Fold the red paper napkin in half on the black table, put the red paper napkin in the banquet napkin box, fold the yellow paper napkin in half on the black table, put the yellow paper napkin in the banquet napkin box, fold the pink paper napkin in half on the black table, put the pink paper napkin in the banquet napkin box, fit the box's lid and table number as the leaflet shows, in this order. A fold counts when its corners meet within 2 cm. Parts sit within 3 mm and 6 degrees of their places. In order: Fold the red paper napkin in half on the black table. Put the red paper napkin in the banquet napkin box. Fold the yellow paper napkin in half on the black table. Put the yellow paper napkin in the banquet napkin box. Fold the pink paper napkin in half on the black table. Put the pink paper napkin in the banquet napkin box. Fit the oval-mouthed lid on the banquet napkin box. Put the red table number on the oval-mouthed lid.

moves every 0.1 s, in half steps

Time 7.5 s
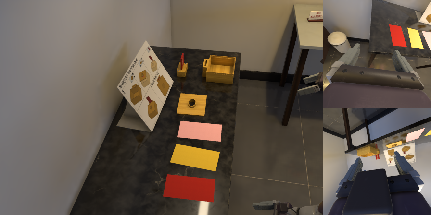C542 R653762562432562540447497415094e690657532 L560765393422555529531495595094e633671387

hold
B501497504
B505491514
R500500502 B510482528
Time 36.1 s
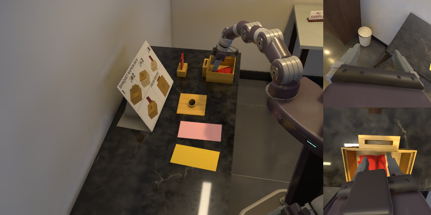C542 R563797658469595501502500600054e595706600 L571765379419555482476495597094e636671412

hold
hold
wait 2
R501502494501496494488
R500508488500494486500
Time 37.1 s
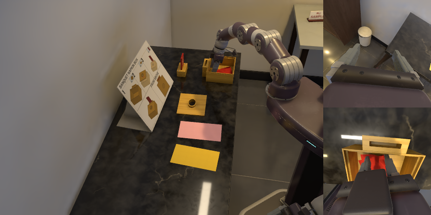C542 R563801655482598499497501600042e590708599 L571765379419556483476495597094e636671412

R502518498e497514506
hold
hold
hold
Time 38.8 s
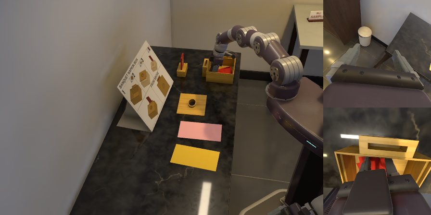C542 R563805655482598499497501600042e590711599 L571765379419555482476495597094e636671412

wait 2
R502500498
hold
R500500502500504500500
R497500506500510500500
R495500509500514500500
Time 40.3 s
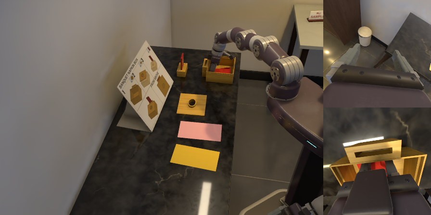C542 R561805659483598503519501598042e589716600 L571765379419555483476495597094e636671412

hold
hold
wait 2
R498508500500500500500
R498510500500500500504
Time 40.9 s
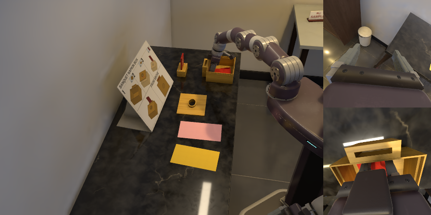C542 R561805659483599502519501598042e589717600 L571765379419555483476495597094e636671412

R498510498500498500500
R499510496500494500505
R499510492500492500500
R499510492500492502505
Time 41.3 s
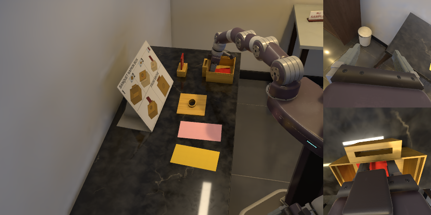C542 R561805659483599502517501599050e589716600 L571765379419555483476495597094e636671412

R499510490500492502500
R500510488500492500505
R500510488500490500500
R499510490500492500500
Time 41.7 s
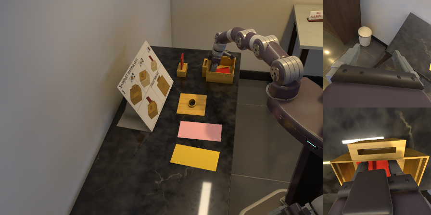C542 R562805658483598501512501599057e589715600 L571765379419555483476495597094e636671412

R499510492500494500500
hold
hold
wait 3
R499506494
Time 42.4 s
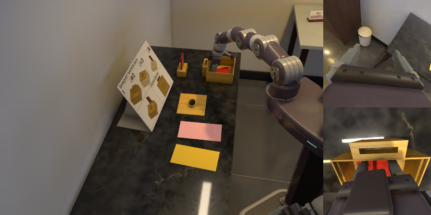C542 R562805657483598501510501600057e589715600 L571765379419555483476495597094e636671412

R499498494
R499484494
R498468498502500502500
R502450502503502508500
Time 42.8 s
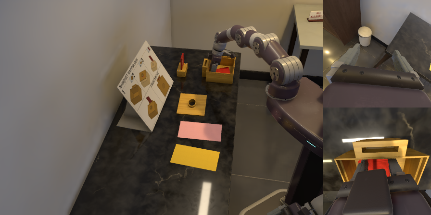C542 R561803657483598501510501600059e589711599 L571765379419555482476495597094e636671412

R506444503502504514500
R508450503502504514500
R506462503503502510500
R504478501501502506500
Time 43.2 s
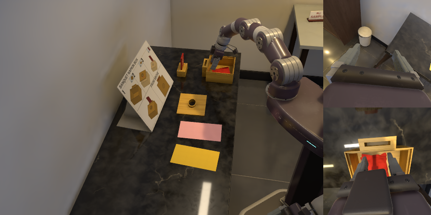C542 R562793658474596504512499599059e593701599 L571765379419555482476495597094e636671412

hold
hold
hold
hold
R520506499500498498462
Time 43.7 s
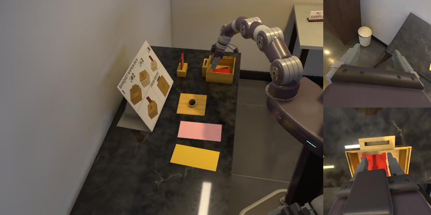C542 R562793658473596504513500599059e593700599 L571765379419555482476495597094e636671412

R543516497499498494500
R561524498499496492500
R567528498499496492500
R563530498499496492500
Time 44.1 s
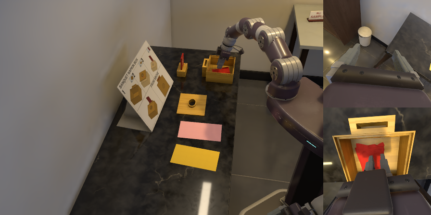C542 R573797657477597502510500599021e598702600 L571765379419555483476495597094e636671412

R551528496499498492500
R529528498
R510526499
R502518498
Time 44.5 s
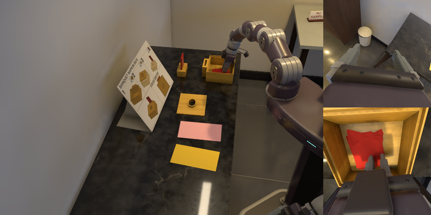C542 R580804657480598501509501600021e600706601 L571765379419555482476495597094e636671412

hold
hold
hold
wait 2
R500500498
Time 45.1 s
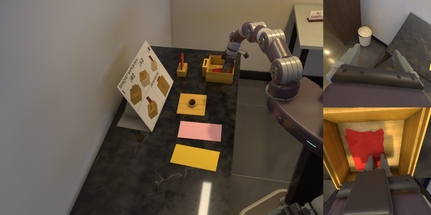C542 R580805657481598501509500600021e600707601 L571765379419555482476495597094e636671412

R500502498
R500504498
R500506498
R500498498
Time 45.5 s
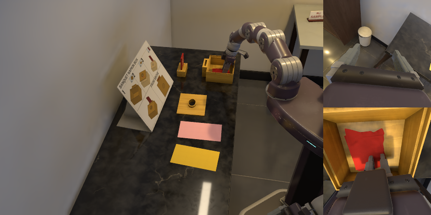C542 R580805657481598501509500600021e600708601 L571765379419555483476495597094e636671412

hold
hold
hold
hold
hold
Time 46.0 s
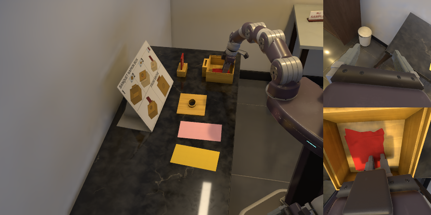C542 R580805657481598501509500600021e600707601 L571765379419555482476495597094e636671412

R500500498
R500502500500500500494
R500502500500498500500
R502502502500496500490
R501502504500494500500
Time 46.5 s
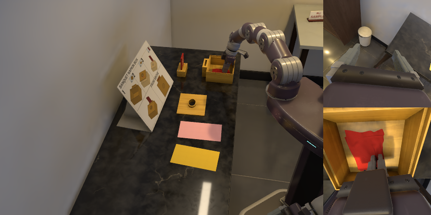C542 R580805658481598501508501600009e600708601 L571765379419555483476495597094e636671412

R501502504500492500497
R501502504500492500500
R501502504500494500495
R502502502500494500500
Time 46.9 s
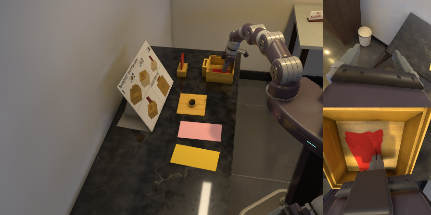C542 R580805659481598499503501600002e600711602 L571765379419555483476495597094e636671412

R501502504
R502502502500496500500
R500500500500498500500
R500496498
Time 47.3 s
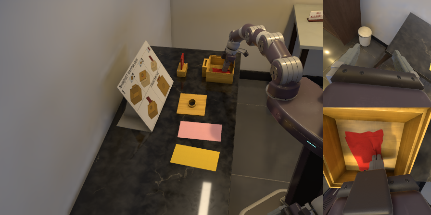C542 R580805659481598499500501600002e600712602 L571765379419555482476495597094e636671412

R500490498502500500520
R500488498
R500490498500500500500
hold
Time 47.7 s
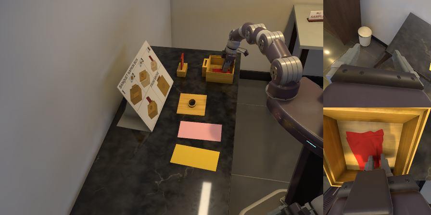C542 R580804659481598500500500600022e600710602 L571765379419555482476495597094e636671412

hold
hold
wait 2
R500480498500500500503
R498462498
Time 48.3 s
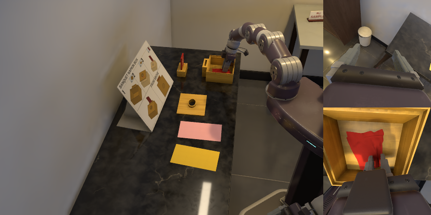C542 R580803659481598499500501600023e600709602 L571765379419555482476495597094e636671412

R488450497499504504500
R475450493501508508500
R459452493500510512500
R448456493500512514500
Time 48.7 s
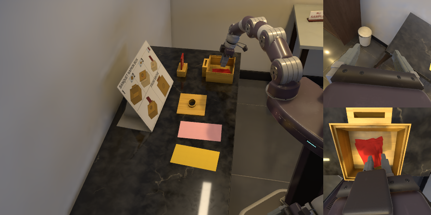C542 R575793659476597501505500600025e599700601 L571765379419555482476495597094e636671412

R452464494500512512500
R463472493501510510500
R480484496
R494494497
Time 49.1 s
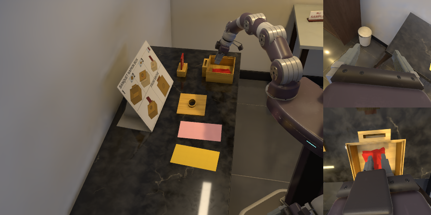C542 R567788658470595504512500599025e597695599 L571765379419555482476495597094e636671412

hold
hold
hold
R505474493
R510450485
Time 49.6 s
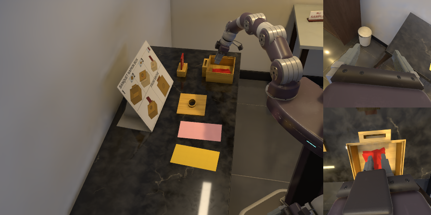C542 R567786658470595503512500599025e597693599 L571765379419555482476495597094e636671412

R510440483
R510450483
R505468489
hold
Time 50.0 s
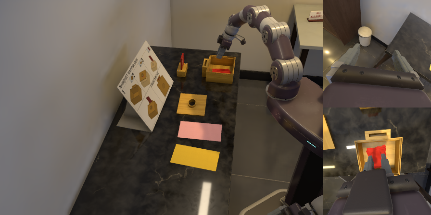C542 R569776655470595504512500599025e598684596 L571765379419555482476495597094e636671412

hold
hold
B500499500
B498492500
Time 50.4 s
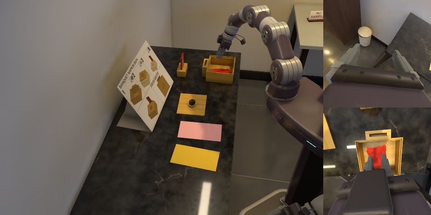C542 R569776655470595504512500599025e598684596 L571765379419555482476495597094e636671412

B495480500
B492466500
B489454500
B487446500
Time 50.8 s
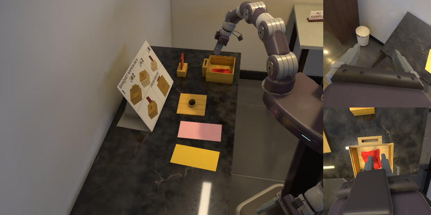C542 R566776667470595504512500599025e595684609 L568766391419555483476494597094e633671425

B486443500
R502498500 B487444500
B488448500
B490457499
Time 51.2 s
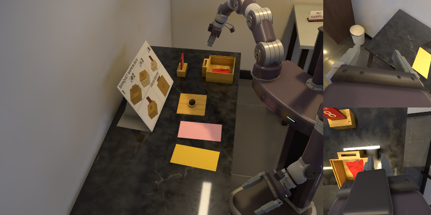C542 R559777691470595503512500599025e589684631 L561765415419555482476495597094e627671448

B492470499
B496485500
hold
hold
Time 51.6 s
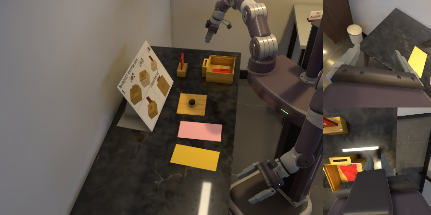C542 R558777699470595503512500599025e587683639 L559765423419555482476495597094e624671455

hold
hold
hold
hold
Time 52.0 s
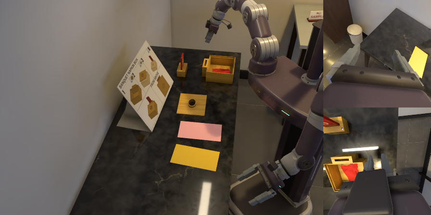C542 R557776699470595503512500599025e587684639 L559765423419555483476495597094e624671456

hold
hold
R497498473500496498500
R492502449499490494500
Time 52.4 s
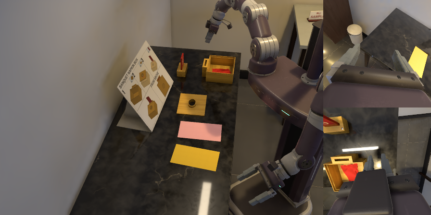C542 R557776697470595503511500599025e586683639 L559765422419555483476495597094e624671456

R488504422499484492500
R486504403499482490500
R484504391500480488500 L500500498
R484504387500478488500
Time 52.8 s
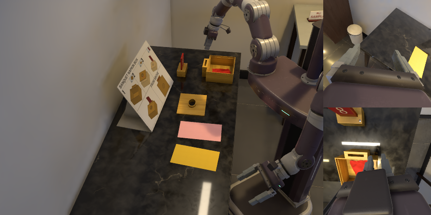C542 R554778679476597500499500600025e582673631 L559765423419555482476495597094e624671456

R484506387500478488500
R484506389502478488500
R484504389502478488500
R484504387499478490500
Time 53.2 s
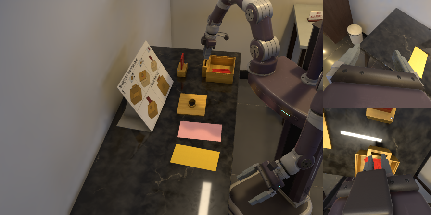C542 R550779656485599499483499599025e577666620 L559765423419556482476495597094e624671456

R484506387499478490500
R484506389502478488500
R484504391503478488500
R482504389501478490500e474488438
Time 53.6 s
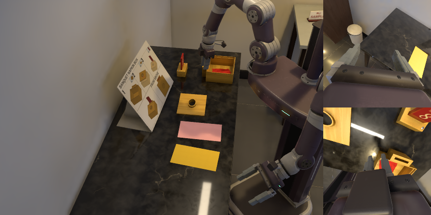C542 R547780633493600499468499595025e570661609 L559765423419556482476495597094e624671456

R482506389501478492500e474492436
R484508389501478492500e467494439 Le504500501
R482508391501478494500
R482508391501478496500
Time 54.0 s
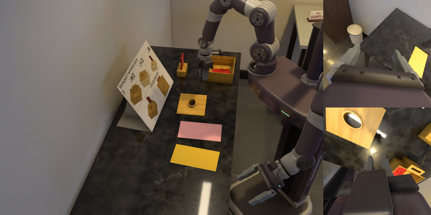C542 R543782611500600500453499588025e563659596 L559765422419556482476495597094e625671456

R482510389501478496500
R482510387501478496500
R482512389500478498500
R482512389500478498500
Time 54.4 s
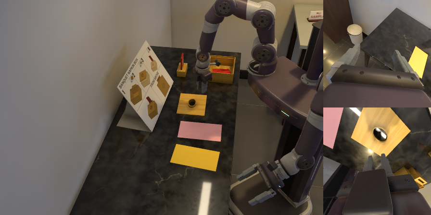C542 R539784589503600503440499580025e558660581 L559765422419556482476495597094e625671456

R482514389498478500500
R482514389496480499500
R482516389496480501500
R482516389496478501500
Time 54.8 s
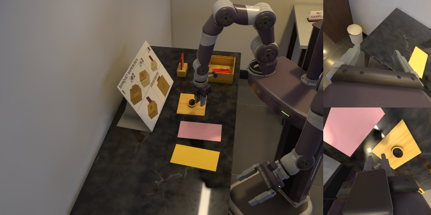C542 R534787567503600504428499570025e554663565 L559765422419556482476495597094e625671456

R484516389496478501500
R482516389496478501500
R482516389496478501500
R482516389496478501500
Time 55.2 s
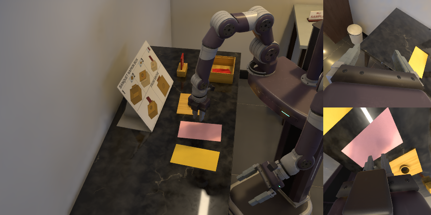C542 R530791544501600504418499557025e552668550 L559765422419556482476495597094e625671456

R484516389496478501500
R482516389494478501500
R482516389494480499500
R484514391496480499500
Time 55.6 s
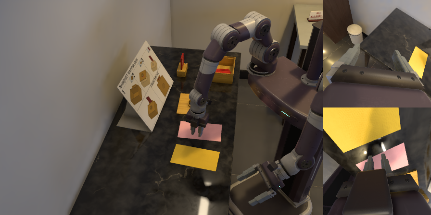C542 R526795522501600502410500544025e551675536 L559765422419556483476495597094e625671456

R483514393496480501500
R483514399496480501500
R486510420496484501500
R491506442496488501500
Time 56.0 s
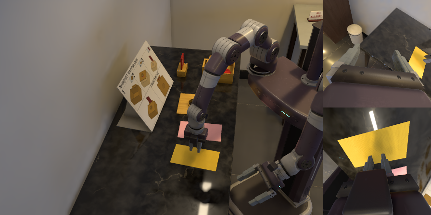C542 R522798502500600502405500532025e552682525 L559765422419556483476495597094e625671456

R496502469
hold
hold
hold
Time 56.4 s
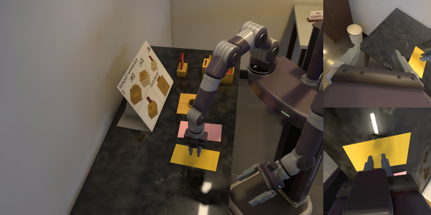C542 R521798498500600500404500529025e552684524 L559765422419555483476495597094e625671456

R500498502500500500500
hold
hold
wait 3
R501500504
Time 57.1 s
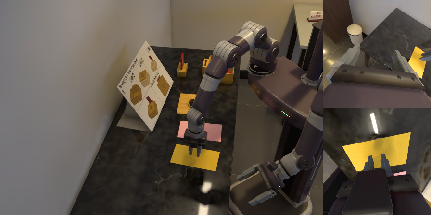C542 R521798498500600500404500529025e552684524 L559765422419556483476495597094e625671456

hold
R499498504
hold
hold
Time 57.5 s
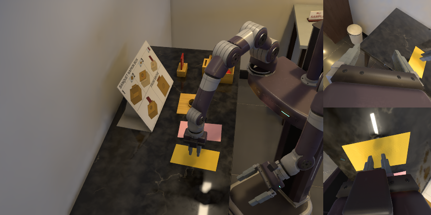C542 R521798498500600500404500529025e552684524 L559765422419556483476495597094e625671456

R505512507
R508526513500498500500
R508534515
R506534513
